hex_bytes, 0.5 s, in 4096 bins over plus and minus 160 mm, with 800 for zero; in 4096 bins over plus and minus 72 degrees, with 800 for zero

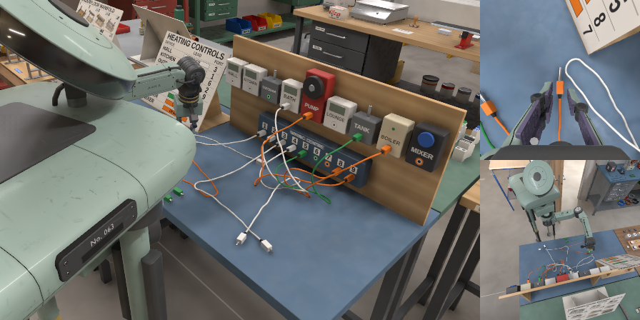R -147 655 1223, -9 97 24, 94 1 34, 26. Base. Camera 1558, 3 52 85, 100 -5 0

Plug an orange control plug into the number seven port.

79F7ED903800800800C94800800800
